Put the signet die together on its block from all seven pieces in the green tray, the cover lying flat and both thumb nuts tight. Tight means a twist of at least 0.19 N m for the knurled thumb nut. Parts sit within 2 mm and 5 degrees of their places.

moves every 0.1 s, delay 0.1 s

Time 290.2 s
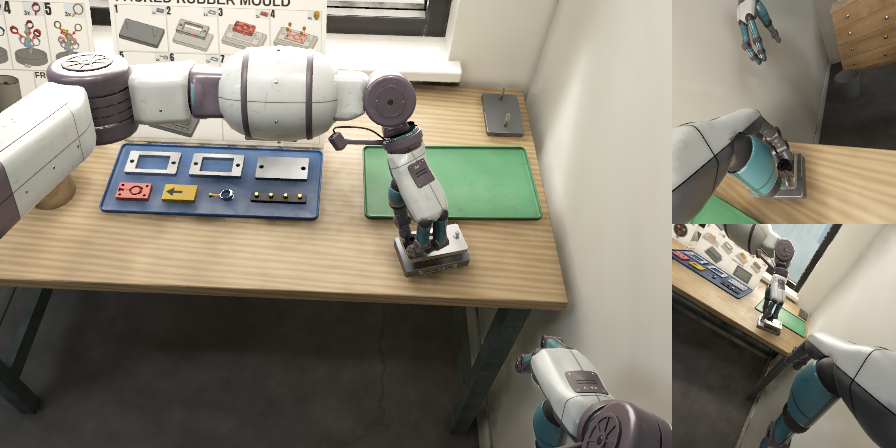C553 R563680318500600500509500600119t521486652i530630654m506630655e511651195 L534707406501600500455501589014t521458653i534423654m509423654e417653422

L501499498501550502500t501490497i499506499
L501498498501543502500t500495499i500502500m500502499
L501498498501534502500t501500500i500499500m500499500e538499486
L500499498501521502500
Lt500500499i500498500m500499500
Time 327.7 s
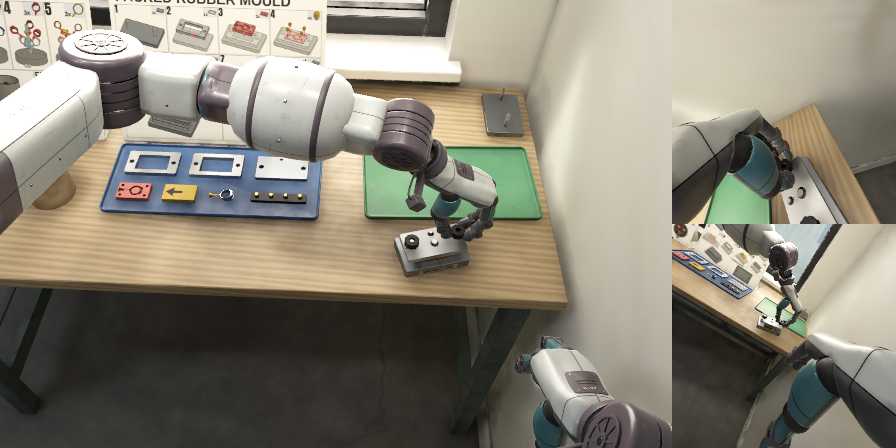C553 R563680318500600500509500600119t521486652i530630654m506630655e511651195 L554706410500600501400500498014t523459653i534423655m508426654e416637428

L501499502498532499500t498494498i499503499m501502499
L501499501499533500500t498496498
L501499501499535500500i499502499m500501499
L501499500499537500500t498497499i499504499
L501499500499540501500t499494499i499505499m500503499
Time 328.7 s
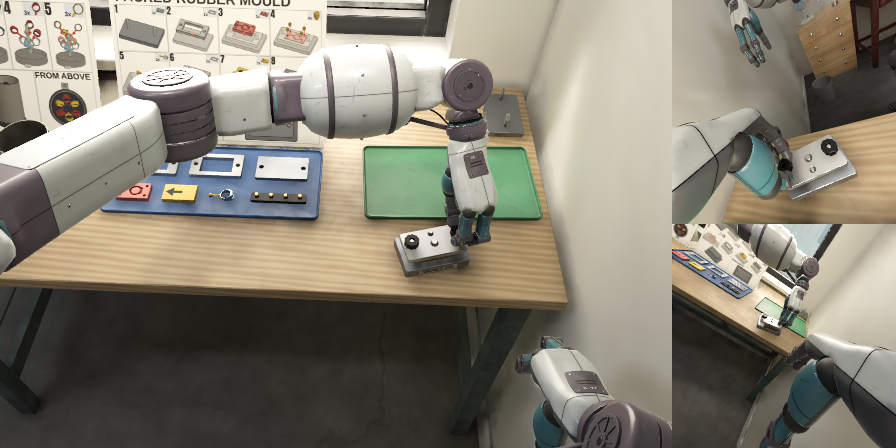C553 R563680318500600500509500600119t521486652i530630654m506630655e511651195 L555706410502600499486501599014t521459652i534423654m509426654e450648412

L501499498502548502500t500495499i500503499m500503499
L500498498501537502500t500499500i500499500m500499500
L500499499501524502500t500500499
L500499499501512502500t500500499i500498500m500498500
hold
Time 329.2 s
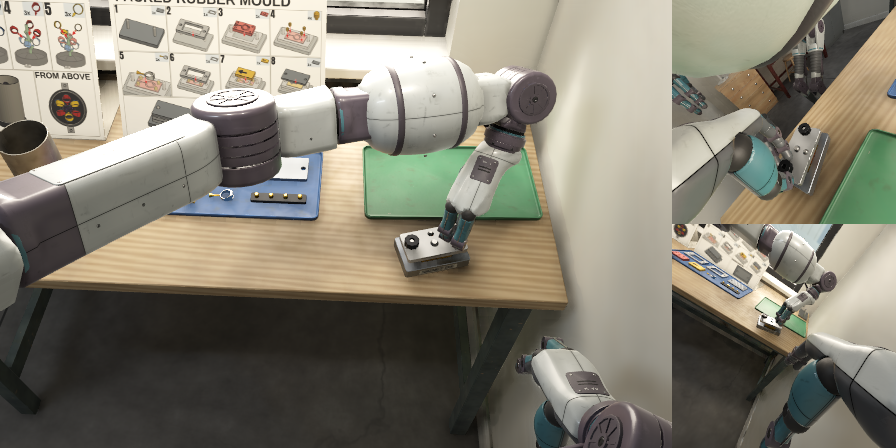C553 R563680318500600500509500600119t521486652i530630654m506630655e511651195 L556706410501600500549499587017t521461653i534422654m509425654e467644401

Lt500501500i500498500m500498500
Lt500503500i500496500m500495500
Lt500503500i500497500m500496500
Lt500503500
L500500500501495500500m500497500
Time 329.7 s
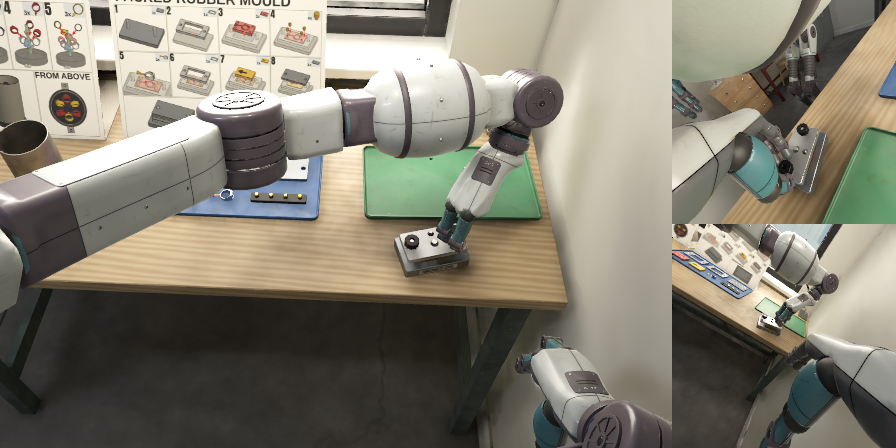C553 R563680318500600500509500600119t521486652i530630654m506630655e511651195 L556706410500600501550499586024t521464652i534418654m509420654e468644401

L500500501500485500500
L499501502500472499500t500501501i500499500
L499501502500459499500t500501501m500499501e458508528
L498500502499450499500
L498499502498447499500t500501500
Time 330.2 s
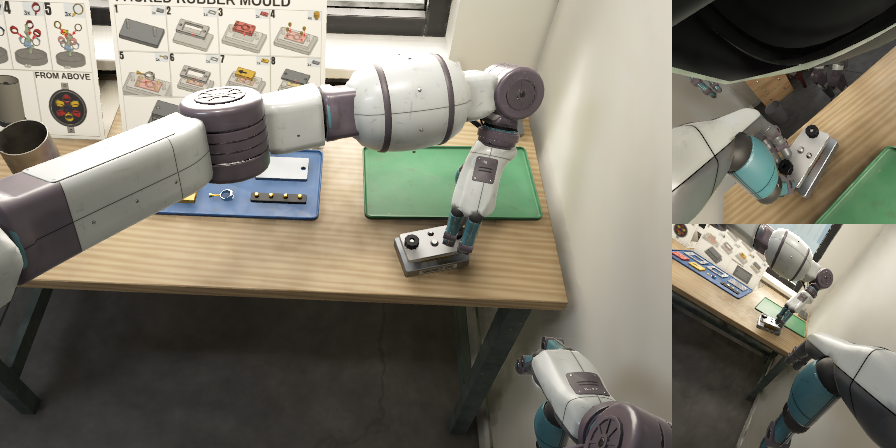C553 R563681318500600500509500600119t521486652i530630654m506630655e511652195 L555706410499600502498498600028t521466653i534417654m509417655e453647411

L498498502499447498500e435497533
L499498501499448497500
L499498500499451497500
L498500499498456497500
L499500500499460497500
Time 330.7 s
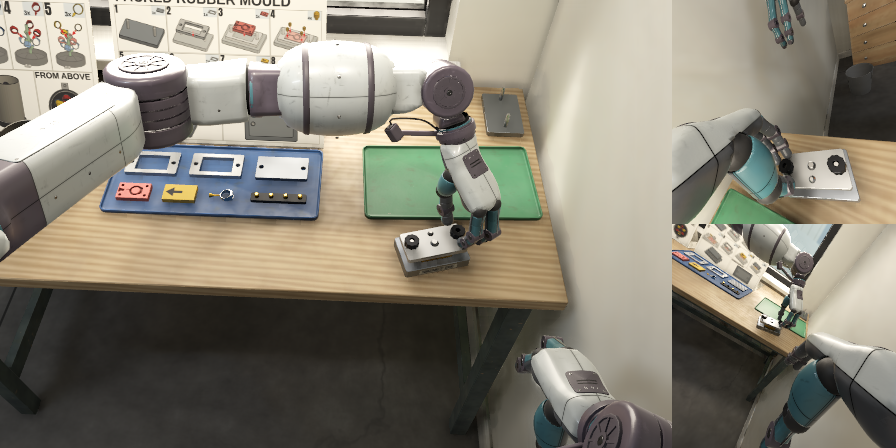C553 R563680318500600500509500600119t521486652i530630654m506630655e511651195 L555706410498600501426498567029t521467653i534417654m509417655e425643424

L499500500499463498500
L499500499500466498500
L499500499500468498500
L500500499500468499500e489501502
L500500498500466499500e493515498
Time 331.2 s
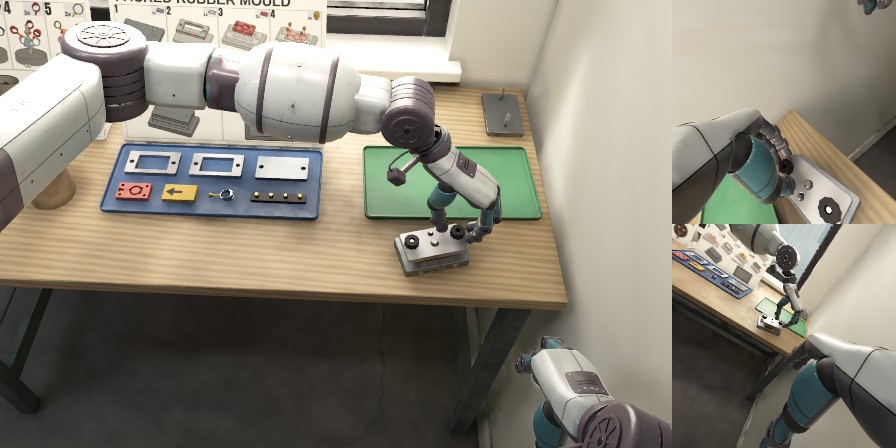C553 R563680318500600500509500600119t521486652i530630654m506630655e511651195 L554706410500600499401500511029t521467653i534417654m509417655e416637427

L500501499501465499500e498529493
L501501499501462499500e503543487
L500501499501456500500e512551480
L500501499502450500500
L500500500502447500500
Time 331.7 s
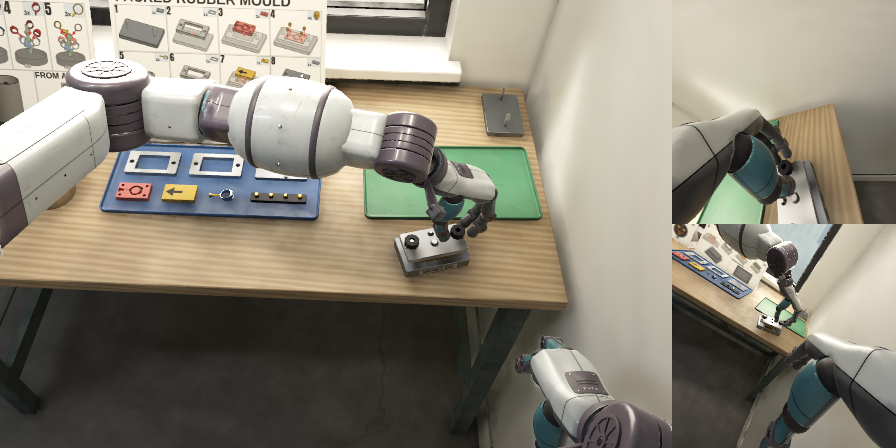C553 R563680318500600500509500600119t521486652i530630654m506630655e511651195 L554706410501600498417500444029t521467653i534417654m509417655e419657420

L501500499502446501500t500497500i500502500m500503500
L501501499502446501500t500495500i500504500m500506500
L501500498502450501500i500504500e550526464
L501501498502460502500t500496500i500505500m500505500
L501499499502473502500t500501500i500505500
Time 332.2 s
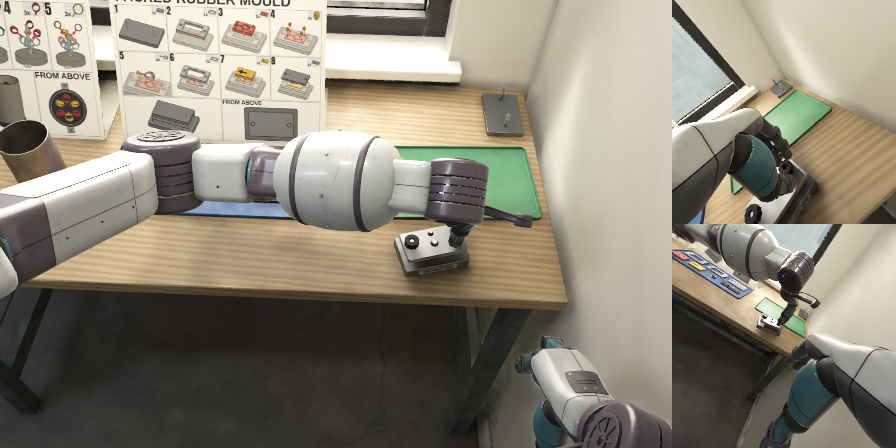C553 R563680318500600500509500600119t521486652i530630654m506630655e511651195 L554706410503600499494499400021t521463653i534421654m509423655e440672405

L500500499502487502500t501498499i499500500m500501499
L500500500501500501500t501493498i499501499m500503498
L499500500501513501500t502488497i499503498m500505497
L499500501500526501500t501492498i500503499m500504498
L499500501500539500500t500491498e462480531
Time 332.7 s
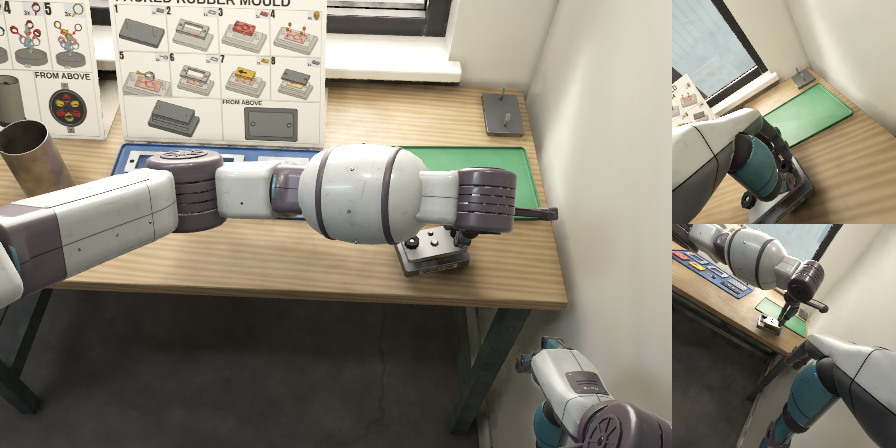C553 R563680318500600500509500600119t521486652i530630654m506630655e511651195 L555706409501600500498501400016t522460652i533423654m509425654e439672405

L499499502500549500500t500491497i499504499m500505498
L499499502499553500500t501489497
L500499502498553500500
L500499501498553499500t500489497i499505499m500505498e462461527
L500499501498551499500e472452526
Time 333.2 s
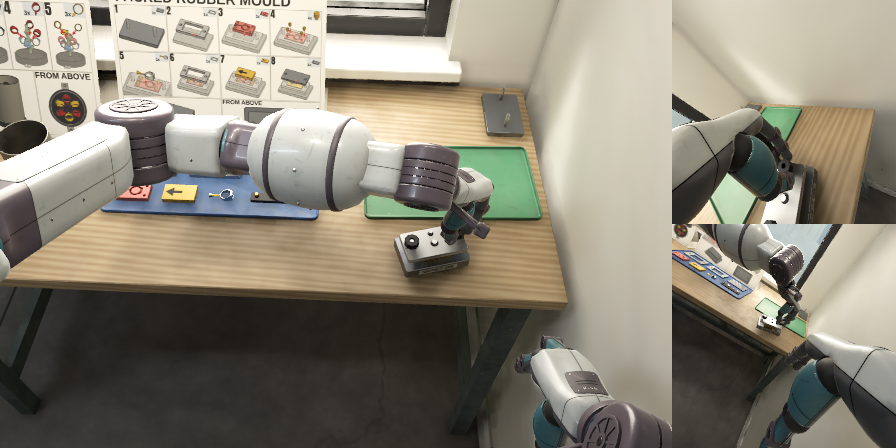C553 R563680318500600500509500600119t521486652i530630654m506630655e511651195 L554707410499600501423500437015t522460652i533423654m509425654e419656421

L500498502498545499500e483449522
L500498502498540499500e494456515
L500498502498536499500e499466509
L500499502498534499500
L501499502498532499500
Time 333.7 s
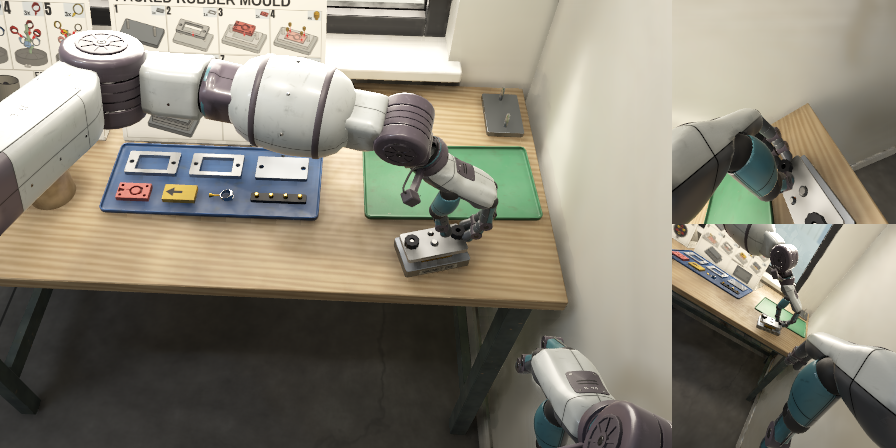C553 R563680318500600500509500600119t521486652i530630654m506630655e511651195 L554707410500600501400500507015t522460652i533424654m509425654e416638427

L501499501498533500500
L501499501499535500500e519512493
L501499501499537500500
L501499500499540501500
L501499500500544501500
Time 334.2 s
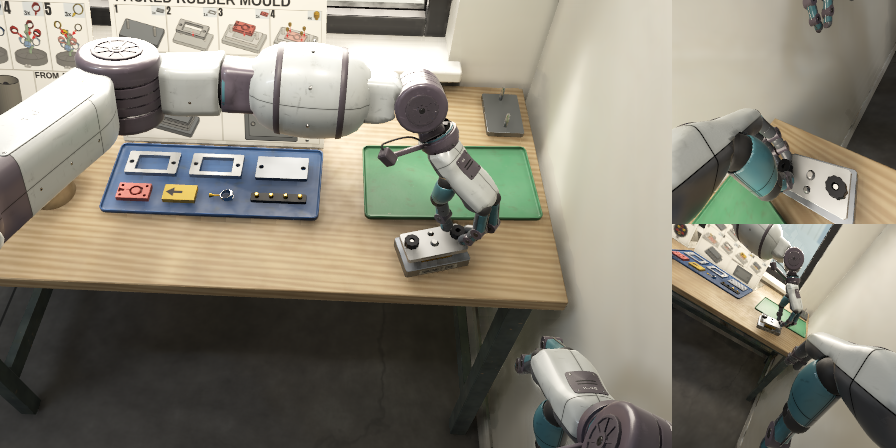C553 R563681318500600500509500600119t521486652i530630654m506630655e511652195 L555707410501600500423501563015t522460652i533423654m509425654e426645423

L502499500500549501500
L501499499500552501500e562506470
L501499498501553502500
L501499498501553502500
L501499498501551502500t500493499i500503499m500504499
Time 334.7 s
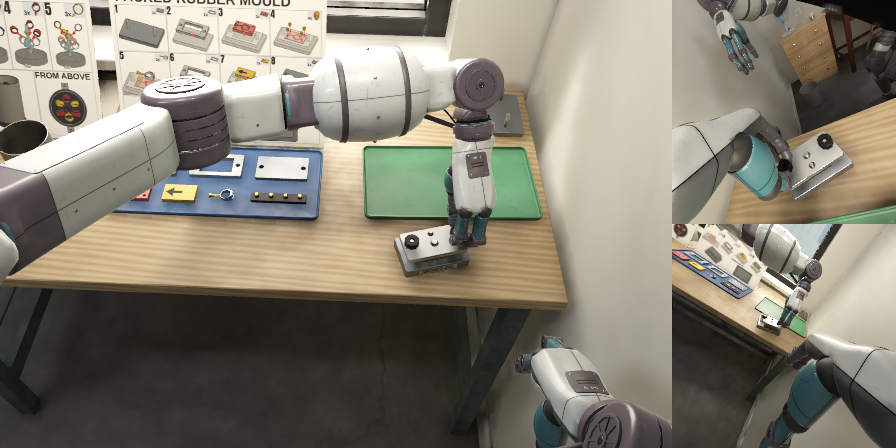C553 R563680318500600500509500600119t521486652i530630654m506630655e511651195 L555707410502600500509500600015t521460652i533424654m509425654e455648409

L501499498501541502500t500498500i500501500m500501500
L500499498502529502500t501500500i500499500m500499500
L500499499502515502500t500500499i500499500
Lt500500499i500498500m500498500
Lt499500499i500498500m500498500
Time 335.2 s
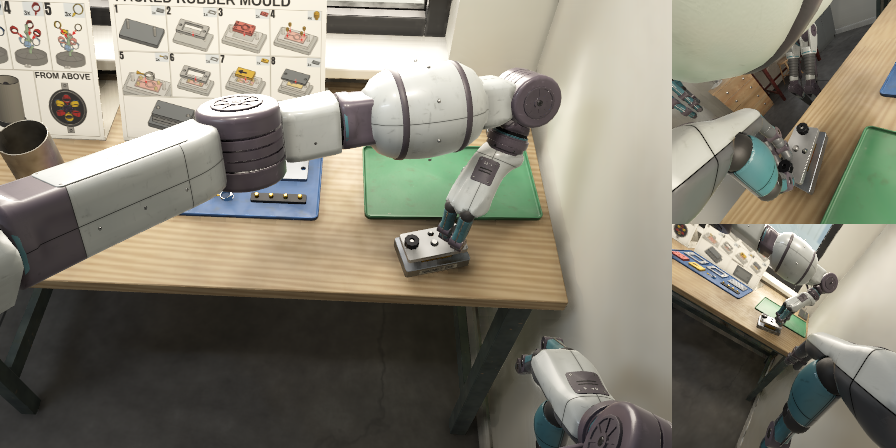C553 R563680318500600500509500600119t521486652i530630654m506630655e511651195 L556706410500600501551499586019t522462653i534422654m509423654e468645400

Lt499502500i500496500m500496500
Lt500503500
L500500500500497500500
L500500500500489500500t500501500m500498500e490499508
L499500501500477500500t500501500i500499500m500498500
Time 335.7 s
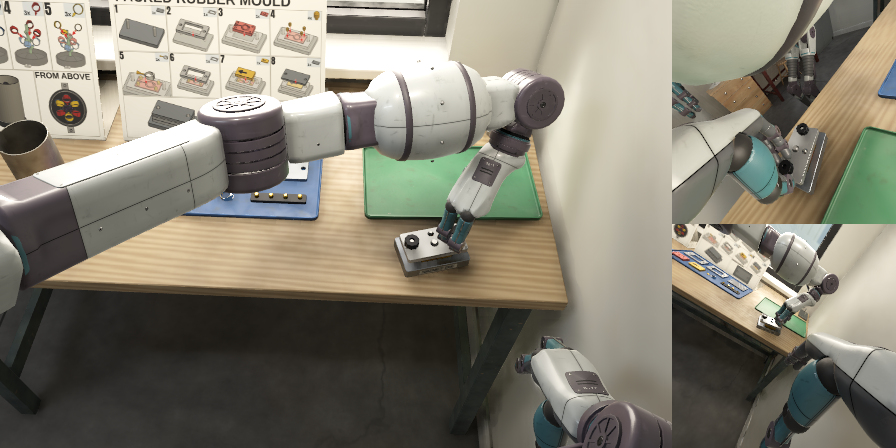C553 R563680318500600500509500600119t521486652i530630654m506630655e511651195 L556706409500600501546499589026t521465652i534418654m509419654e467645401

L499500502500462499500
L499500502499452498500t500501500
L498499502499447498500t500501501
L498498501499447498500t500501501e436501535
L499498501498448498500
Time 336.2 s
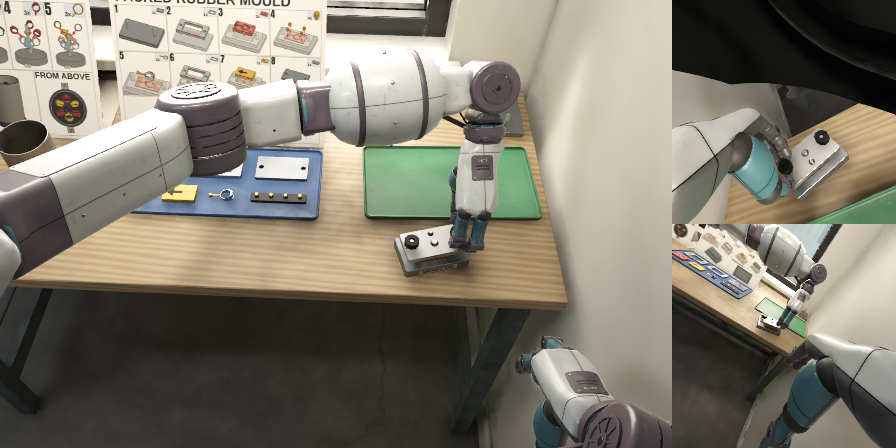C553 R563680318500600500509500600119t521486652i530630654m506630655e511652195 L555707410499600502476498597028t521466653i534418654m509418654e443649415

L499499500498450497500
L499499500499455497500
L499499499499459498500
L499499499499462498500e469478514
L499500499499465498500
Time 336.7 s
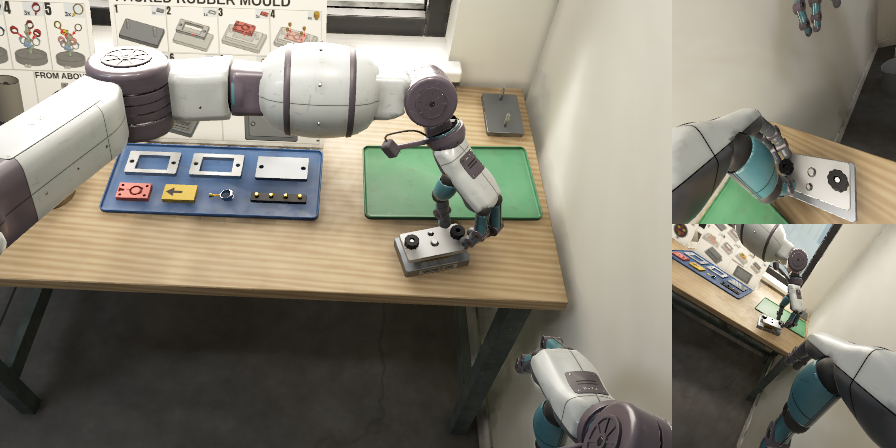C553 R563680318500600500509500600119t521486652i530630654m506630655e511651195 L555706410498600500410499543028t521466653i534417654m509418654e421641425

L499500499500467498500
L499501498500468498500e487501503
L500500499501467498500e490514499
L500501499501465499500e495528494
L500500498501463499500e501541487
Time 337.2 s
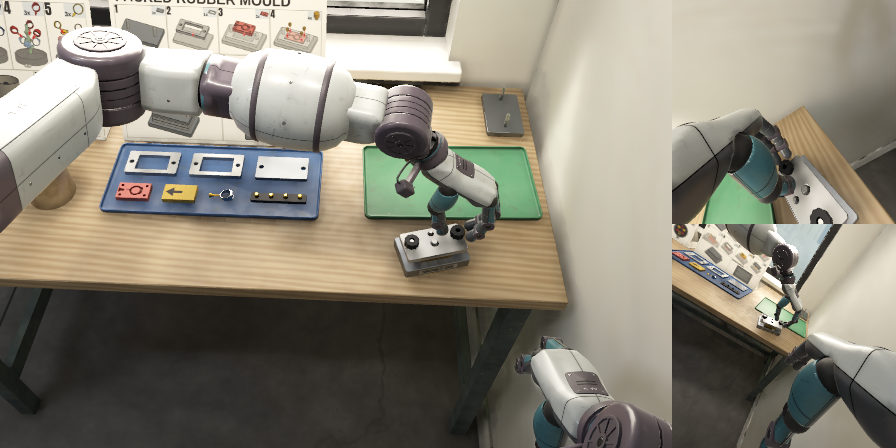C553 R563680318500600500509500600119t521486652i530630654m506630655e511652195 L554706410500600499400500491028t521466653i534418654m509418654e415643426

L500501499501457500500e509546482
L500501499501452500500
L501501499502448500500
L501500499502447500500t500498500i500501500m500501500
L501500499502447501500t500495500i500504500m500504500
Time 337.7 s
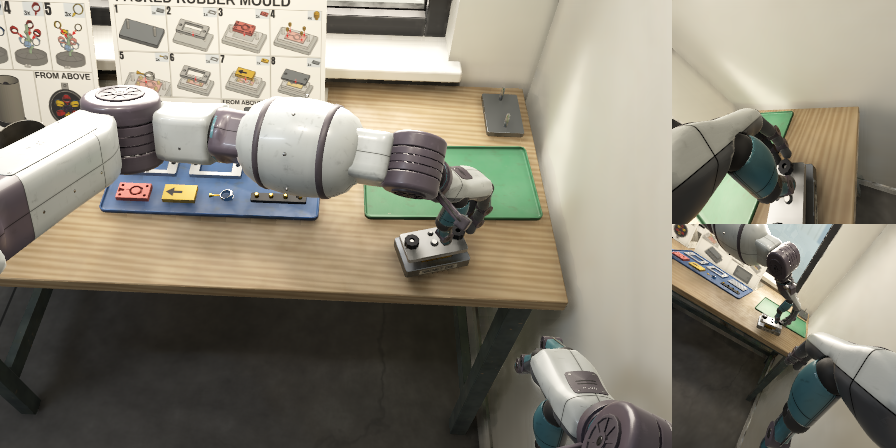C553 R563680318500600500509500600119t521486652i530630654m506630655e511651195 L554706410503600498446500416028t521466653i534418654m509418654e425664415

L501500498502448501500t500495500e551528463
L501500497502457502500t500495500i500504500m500504500
L501500498502469502500t500501500i500504500m500504500
L500501499501483502500t500499499i500499500m500499500
L500501500501495501500t501494498i500501499m500501499
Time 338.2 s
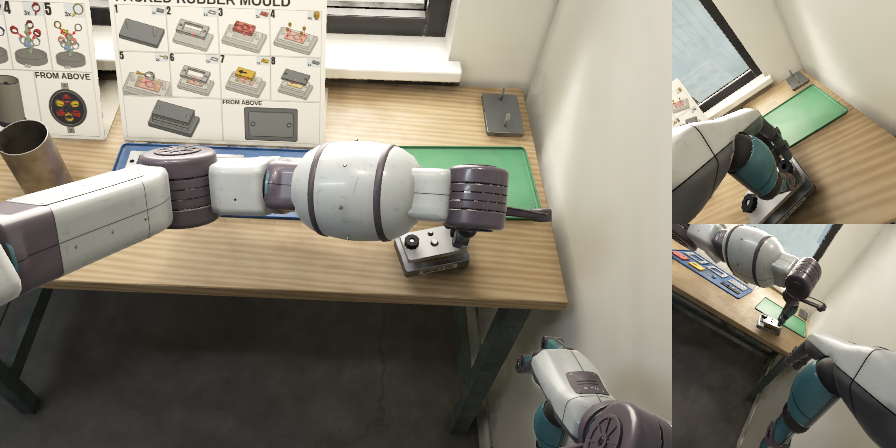C553 R563680318500600500509500600119t521486652i530630654m506630655e511651195 L555706409502600499507499400019t521463653i534423655m509423654e443674402

L499500501501509501500t502488497i499503498m500503498
L499499501501521501500t502487496i499506498m499505498
L499499502500536500500t501488497e466482529
L499499502500547500500
L499499502499552500500
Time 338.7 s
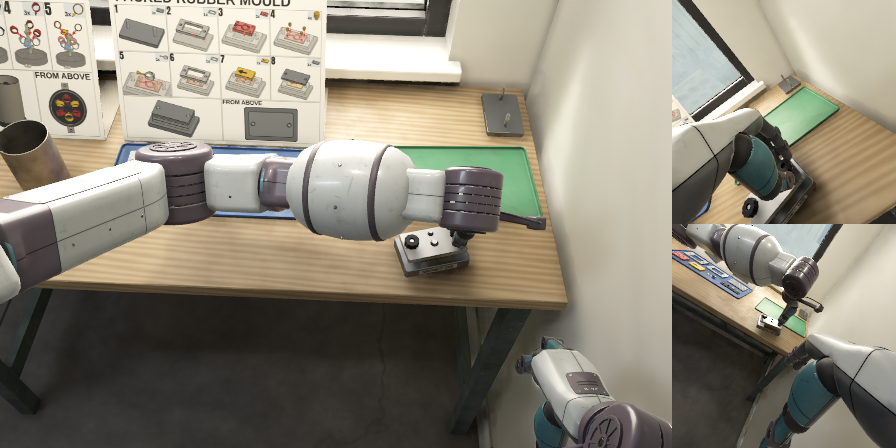C553 R563680318500600500509500600119t521486652i530630654m506630655e511652195 L555707409501600500472501404015t522460652i533423654m508425653e432668411

L499499502499553500500
L499499502498553499500t499489497e460461529
L500499502498551499500t498489497i499505499e469456526
L500498503498546499500e480451523
L500498503498540499500e491453518
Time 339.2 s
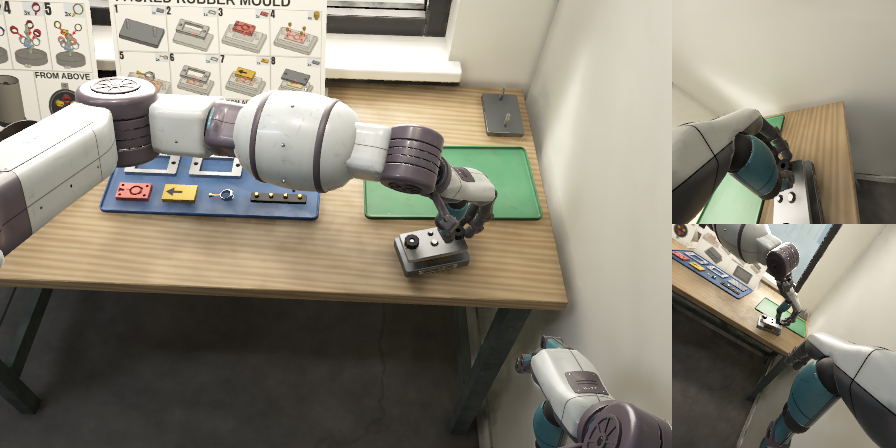C553 R563680318500600500509500600119t521486652i530630654m506630655e511651195 L554707409499600501407500464014t523459653i533423654m508425653e416649424

L501498503498537499500e498461512
L501498503498535499500e503475506
L501498503498533499500
L502499502498532499500
L502499502498533500500t498489496i499507498m501504499
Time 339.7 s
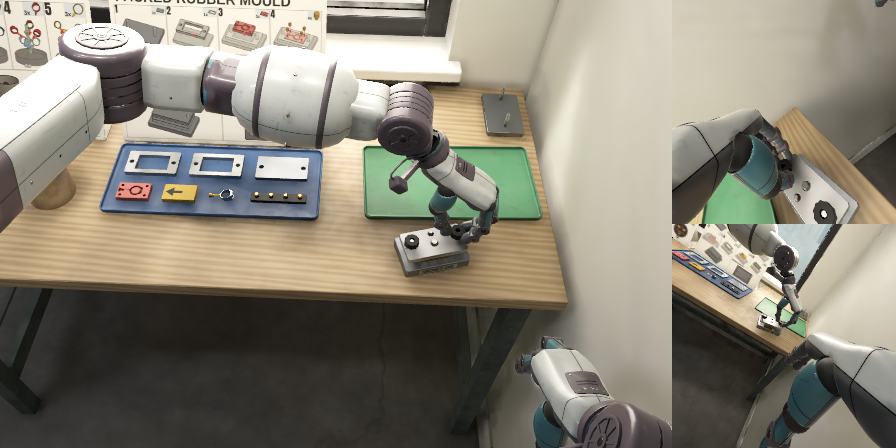C553 R563680318500600500509500600119t521486652i530630654m506630655e511652195 L554707410500600500404500526014t522458653i533423654m508424653e418639427

L502499501499536500500
L502499501499538500500
L502499500500543501500
L502499500500547501500
L502499499500551501500t497490497e561508472
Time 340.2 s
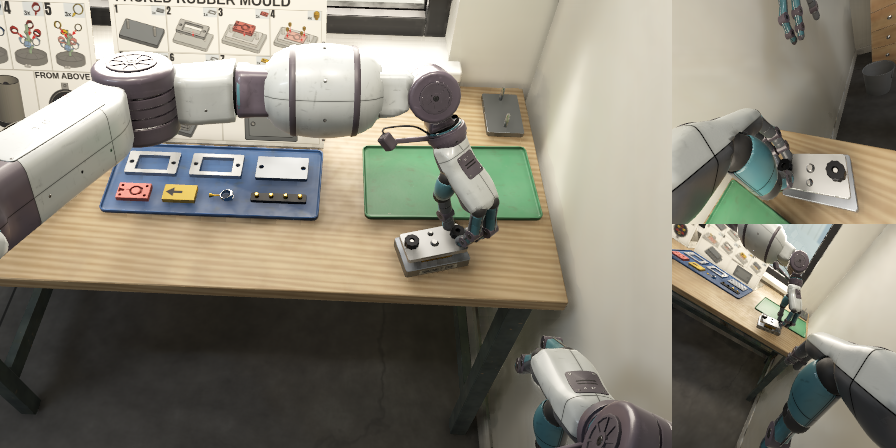C553 R563680318500600500509500600119t521486652i530630654m506630655e511651195 L555707410501600500449501586014t522458652i534423654m509424653e434649419

L502499499500553502500
L502499498501554502500
L502499498501553502500t499491498i499505499m500504499
L502499498501545502500t500496499i500502500m500501500
L501499497502534502500t501500500i500499500m500499500
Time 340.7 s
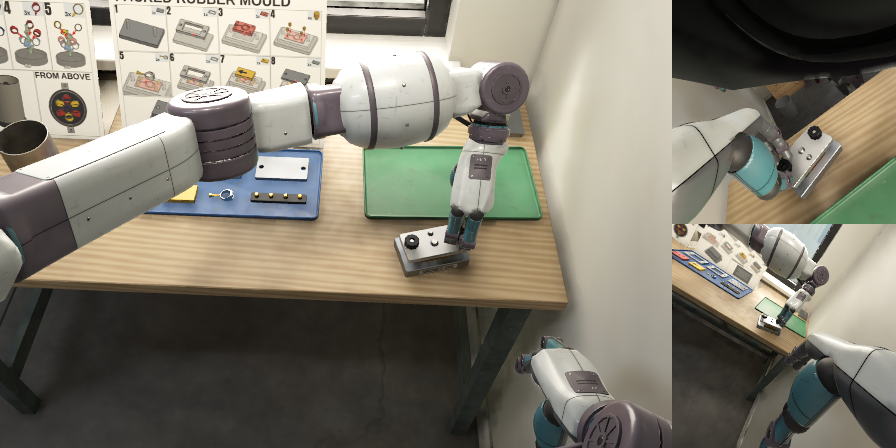C553 R563680318500600500509500600119t521486652i530630654m506630655e511651195 L555707410501600499530500595015t521459652i534423654m509424654e464647403

L501499498502520502500
Lt499500500i500499500m500498500
L500499499t499500499i500498500
Lt499501499i500497500m500497500
Lt499503499i500496500m500497500
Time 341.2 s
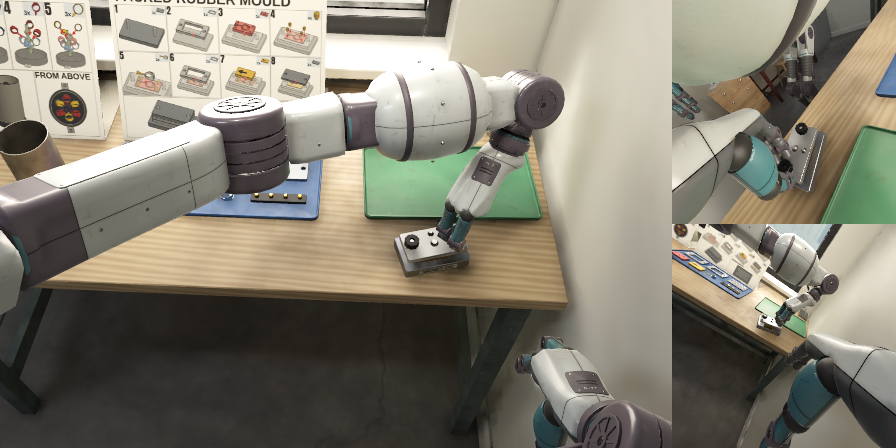C553 R563680318500600500509500600119t521486652i530630654m506630655e511651195 L555706410500600501552499585020t521462652i534421654m509422654e469645400

Li500498500
hold
L500500500500492500500t500502500m500499500e494499506
L500500501500482499500t501502501m500498500
L499500502500468499500i500499500
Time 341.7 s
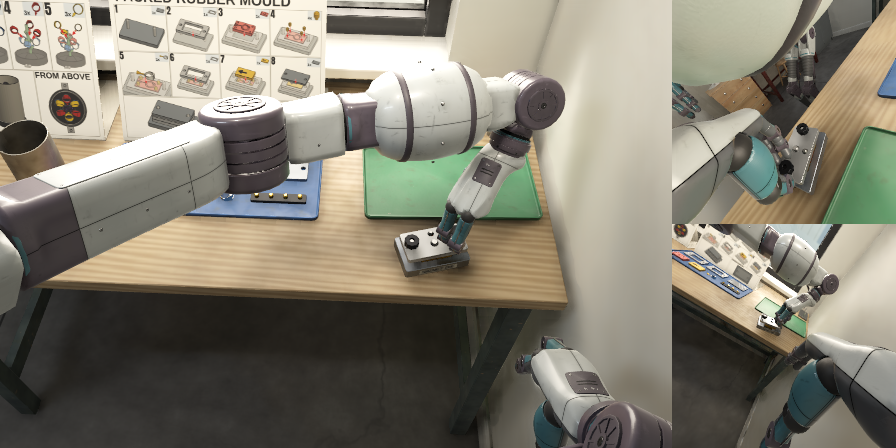C553 R563681318500600500509500600119t521486652i530630654m506630655e511652195 L556706409499600502545499589025t521464652i534418654m509419654e466645402

L499500502499456499500t501502501m500499501
L498500502499448499500m500499501e443509534
L498499502499446498500
L498498501499447498500
L498499501498449498500
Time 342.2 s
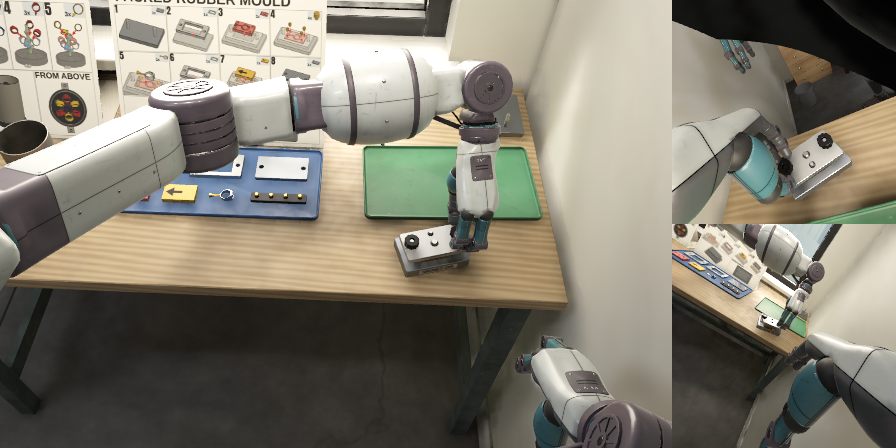C553 R563680318500600500509500600119t521486652i530630654m506630655e511651195 L555707410498600502457498590029t522467653i534417654m509417655e439649417

L499499500499453497500e446483526
L499499500499458497500
L499499499499461497500
L499500499499464498500
L499500499500466498500
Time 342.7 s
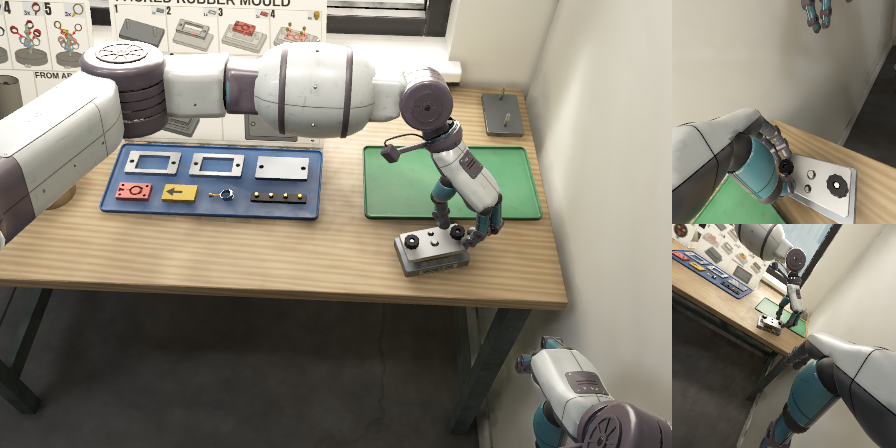C553 R563680318500600500509500600119t521486652i530630654m506630655e511652195 L555707410499600500410499543029t522467653i534417654m509417655e419640426

L499499499500467498500e484494505
L499500499500466499500e488508500
L500500499500466499500e493523495
L501501499501465499500e498536490
L500502499502460500500e505545484
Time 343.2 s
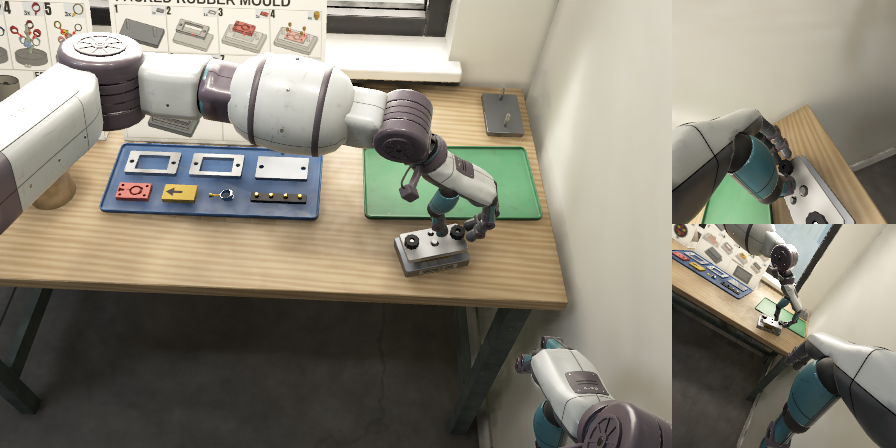C553 R563680318500600500509500600119t521486652i530630654m506630655e511652195 L554706410500600498401500484029t522467653i534417654m509417655e415647425

L500501499502454500500
L500499499502450500500
L500500499502448500500i500499500m500501500
L501500499502447500500t500497500i500503500m500504500
L502501499502446501500t500495500i500504500m500505500
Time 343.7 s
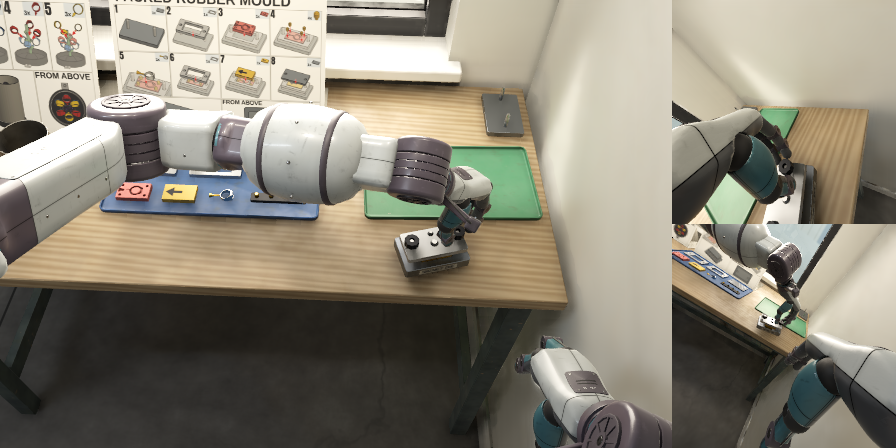C553 R563680318500600500509500600119t521486652i530630654m506630655e511651195 L554707410502600498446500416029t522467653i534417654m509418655e427667413

L501500498502453501500m500505500
L501500497502463502500t500496500i500504500m500505500e539515472
L500500499502477502500t500502500i500504500
L500500500t500500499i500499500m500501500
L500500500501504501500t500495498i499501499m500503498
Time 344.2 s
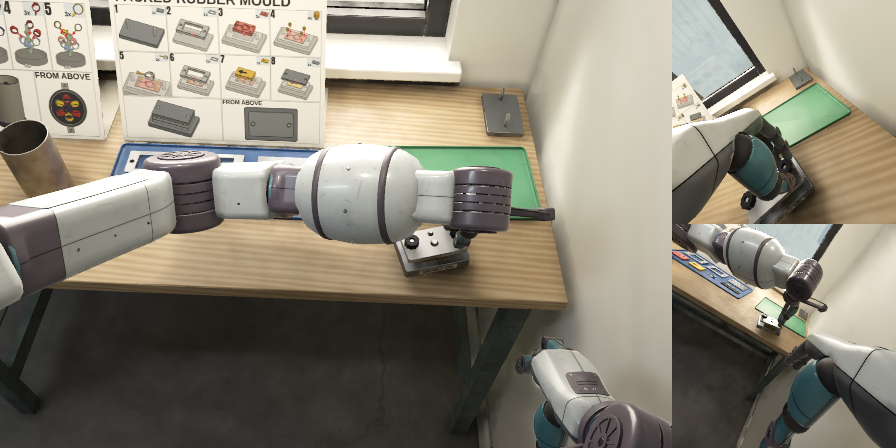C553 R563681318500600500509500600119t521486652i530630654m506630655e511652195 L555707409502600500508499400019t522463653i534423654m509424655e443674402

L500499500501516501500t501489498i499503499m500505498
L499499501500530500500t501489498i499504499m499505498
L499499501500543500500t500492498e458478532
L499499502499551500500t500491498
L499499502499553500500t500490497i500504499m500505498
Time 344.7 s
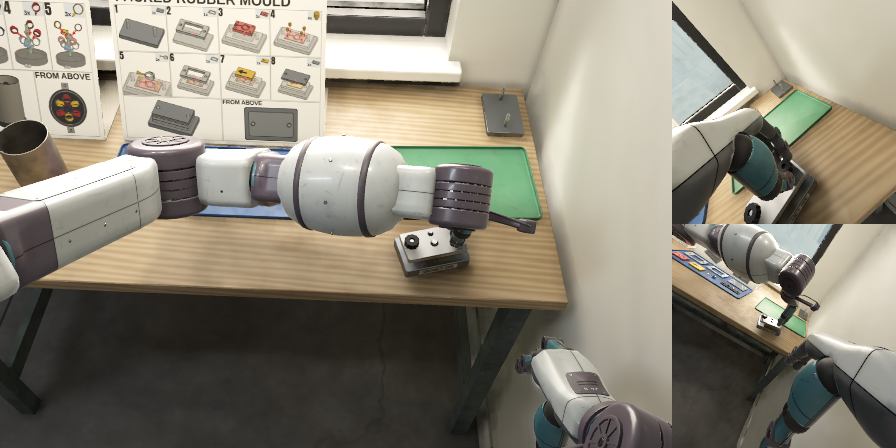C553 R563680318500600500509500600119t521486652i530630654m506630655e511651195 L554707409500600501452501412015t522460653i533423654m508426654e429666413

L500499502498553499500t500489497
L500499501498552499500t500488497i499506499m500505498e466461527
L500499501498548499500e477453524
L501498501498541499500e488451520
L501498502498537499500i499506498m500506498e496457514
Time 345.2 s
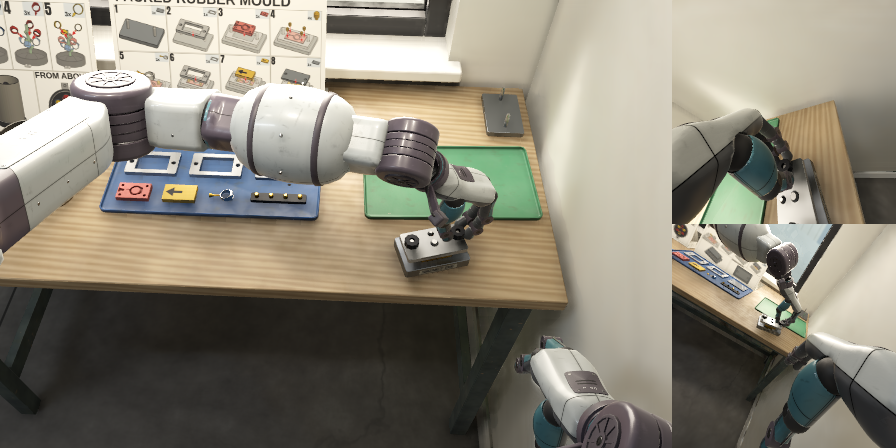C553 R563680318500600500509500600119t521486652i530630654m506630655e511651195 L554707410500600501404500473014t521459653i533424654m508426654e415646425

L500499502498535499500e501472508
L500499502498534499500e505485503
L501499501498533500500t501490497i499504498m500504498
L501499501498533500500
L501499501499535500500t500491497
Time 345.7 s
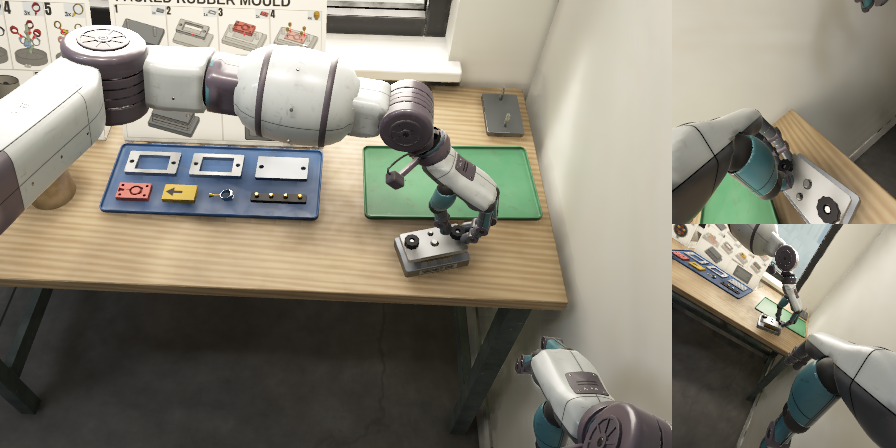C553 R563680318500600500509500600119t521486652i530630654m506630655e511652195 L554707410500600500406500534014t522460653i533424654m509426654e419641426

L501499500499537500500t500490497i499506499m500505498
L502499500499541501500t500489497
L502499499500546501500i499507498
L502499499500550501500m500506498
L502499499500552502500e564502469
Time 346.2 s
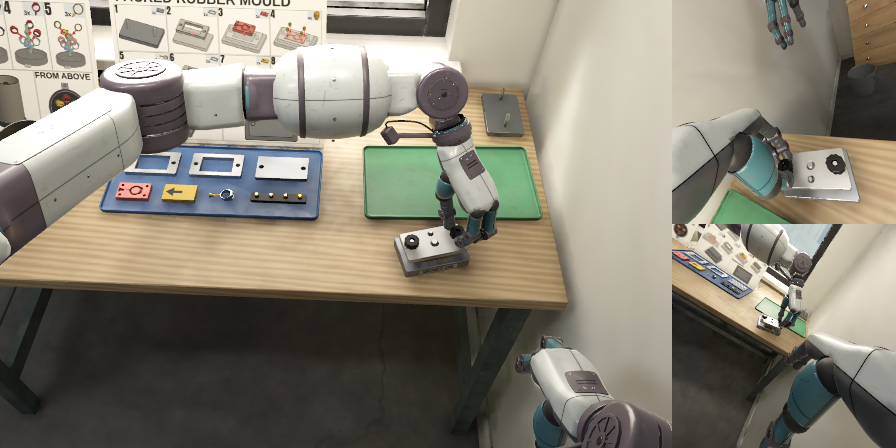C553 R563680318500600500509500600119t521486652i530630654m506630655e511651195 L555707410502600500452501588014t522459653i533423654m509426654e438650417

L501499498501553502500
L501499498501553502500
L501499498501549502500t500494498i499503499m500503499
L501499498502539503500t500499500i500501500m500501500
L500499498502526502500t500501500i500499500m500499500
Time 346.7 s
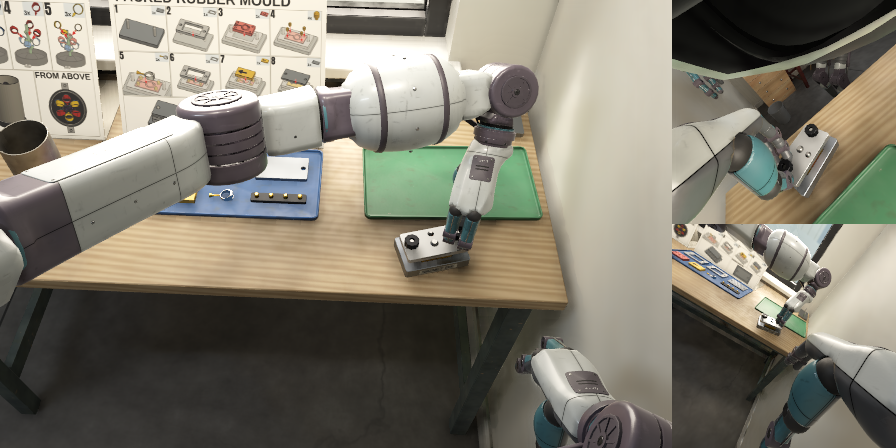C553 R563680318500600500509500600119t521486652i530630654m506630655e511652195 L556707410502600499538500592015t522460653i533423654m509426654e466646402

L500499499501512502500i500499500
Li500499500m500498500
L500499500501501501500t500500499i500498500m500498500
Lt500504500i500495500m500494500
Lt500504500i500496500m500494500
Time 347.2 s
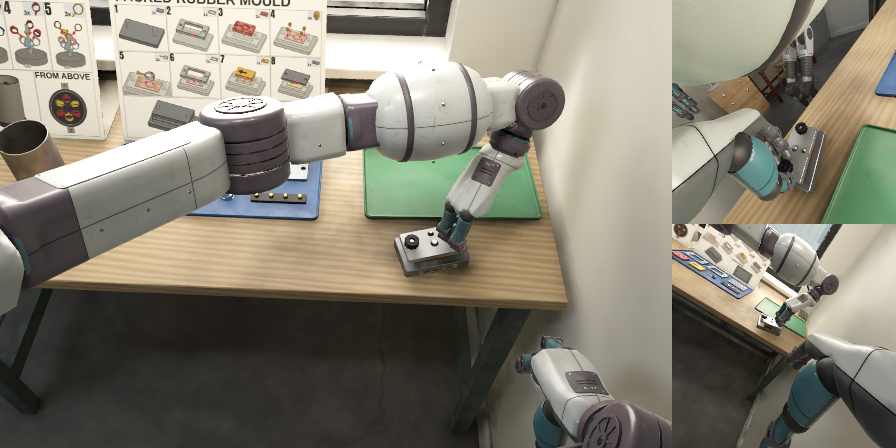C553 R563680318500600500509500600119t521486652i530630654m506630655e511652195 L556707410500600501553499585019t522462653i534421654m509424655e469645400

Li500498500m500496500
L500500500500495500500m500497500
L500501500500486500500e489501509
L499501501500473500500t499501500i500499500
L499500502500460499500
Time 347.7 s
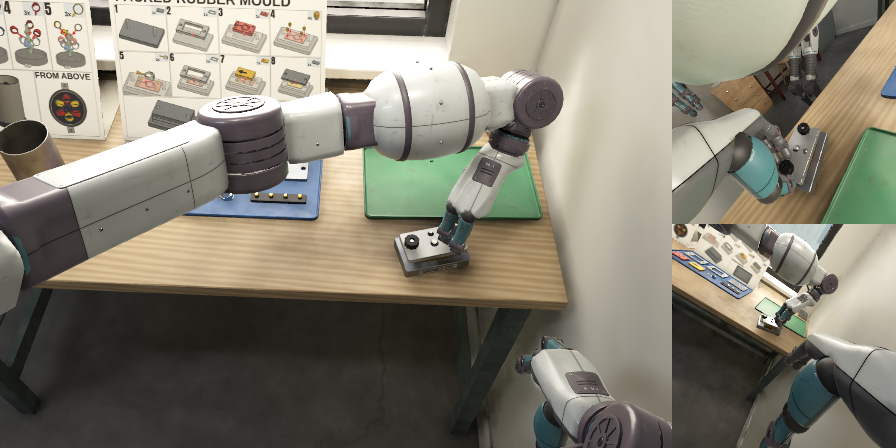C553 R563681318500600500509500600119t521486652i530630654m506630655e511652195 L556707409499600502542499591027t522465653i534418654m509417654e465646403

L499499502499451498500
L498499502499447498500e438507535
L498499501499446498500
L498498501499447498500
L498499500498450497500
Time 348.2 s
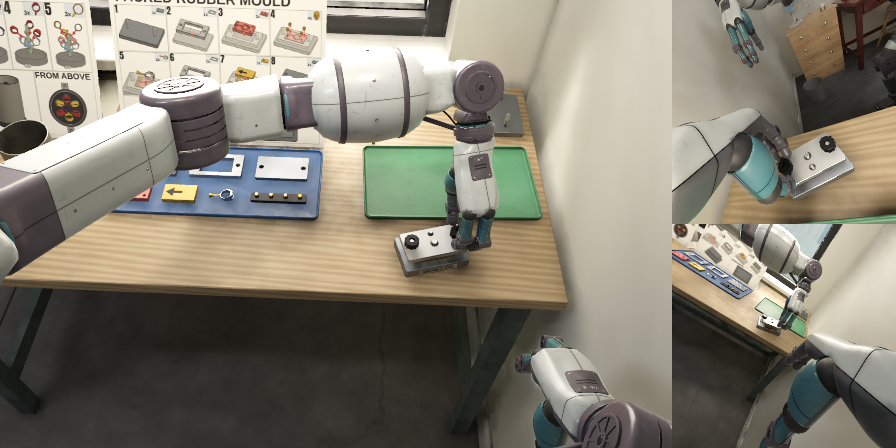C553 R563680318500600500509500600119t521486652i530630654m506630655e511651195 L555707410498600502456498590029t521466653i534417654m509417654e436649418

L499499500498454497500e450482523
L499499499499458497500
L499499499500462498500
L499500499500466498500
L499500499500467498500
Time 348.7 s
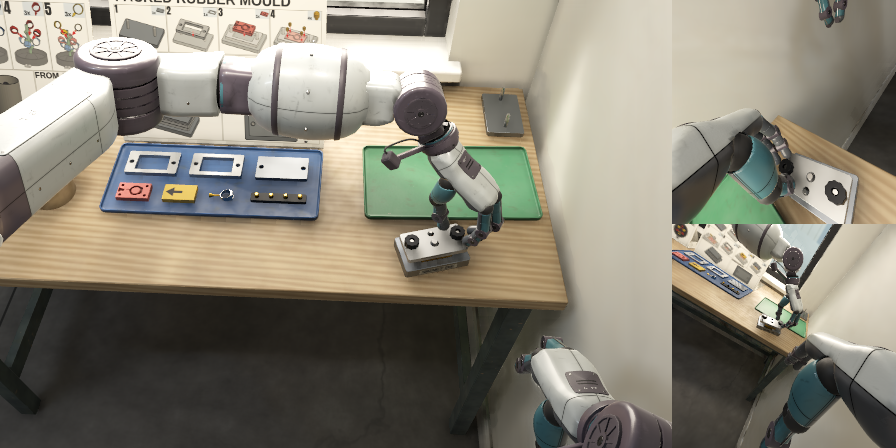C553 R563680318500600500509500600119t521486652i530630654m506630655e511651195 L554707410499600500406499534029t521466653i534417654m509417654e418640426

L500500499500467498500e487505502
L500500499500466499500e491521496
L500502498500465499500e496534491
L501499499501461499500e503543485
L499502498502455500500
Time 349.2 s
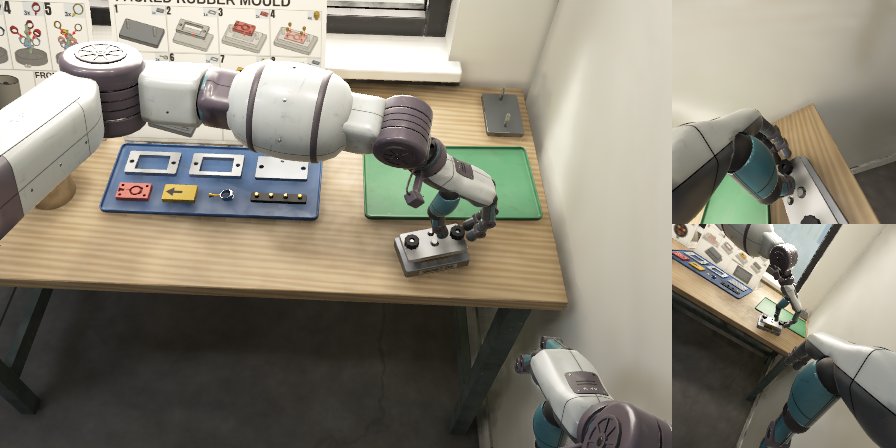C553 R563680318500600500509500600119t521486652i530630654m506630655e511652195 L554706410501600498403500474029t521466653i534417654m509417654e415651424

L500501499502450500500
L501499499502448500500
L501500499502447501500t500498500i500502500m500503500
L501500499502447501500t500496500i500504500m500505500
L501500498502452501500
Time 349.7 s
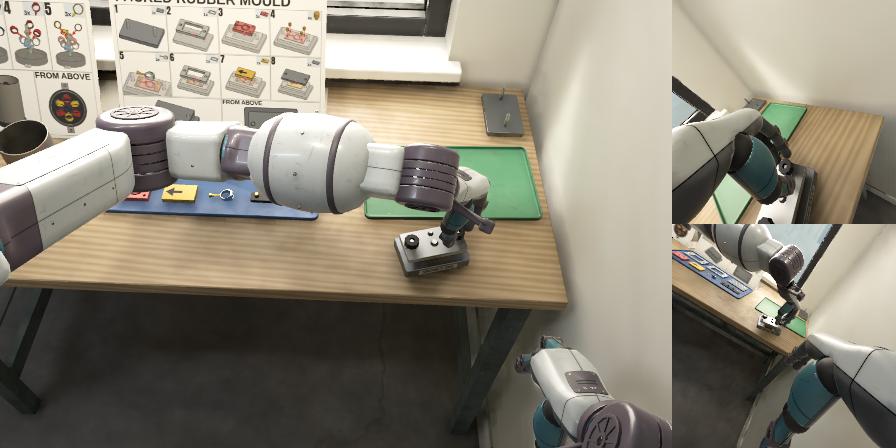C553 R563680318500600500509500600119t521486652i530630654m506630655e511651195 L554707410502600498459499409027t521465653i534418654m509418655e431670410

L501501498502461501500t500497500i500504500m500505500
L501500499502474502500t500497500i500504500m500504500
L500500499502487502500t500502500
L500499500501501501500t501499500i500499500m500501499e502496502
L499500500501514501500t501494498i499501499m500503498
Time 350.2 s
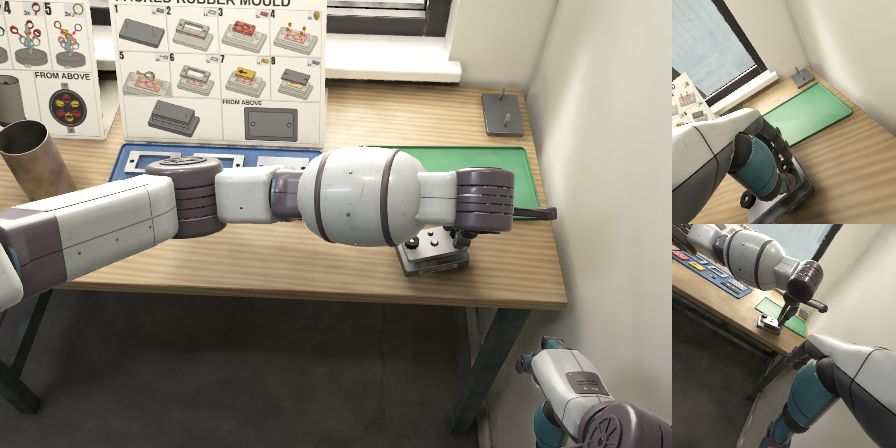C553 R563680318500600500509500600119t521486652i530630654m506630655e511652195 L555707409502600500508500400019t521463653i534423654m509424655e443675401

L499500501500528501500t501488497i499504498m500505497
L499500501500541500500i499504499
L499499501499550500500t500489498i499505499m500505499e453472536
L499498501499553500500t500489497m500504499
L500499501499553499500i499506498
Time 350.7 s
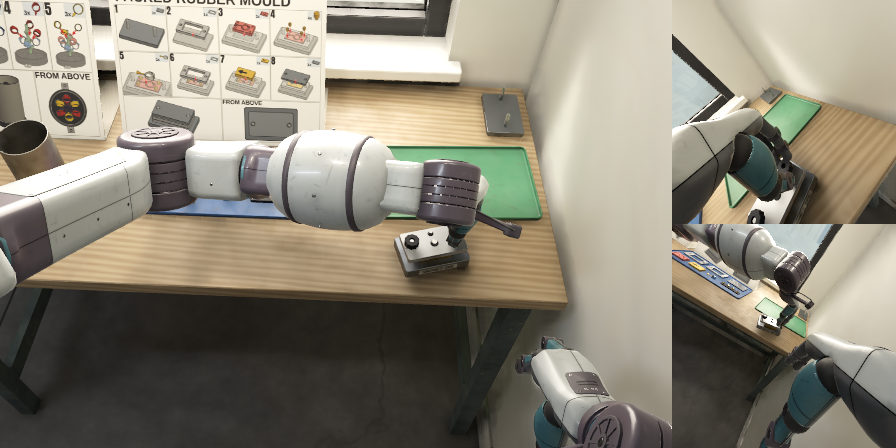C553 R563680318500600500509500600119t521486652i530630654m506630655e511652195 L554707410500600501439500421015t522460653i533422654m509426654e425664415

L500499501498552499500t499489497i500508498m500506498
L500498501498549499500e475455524
L501498501498543499500e486450521
L500498501498538499500e495454516
L500498501497535499500e501468509
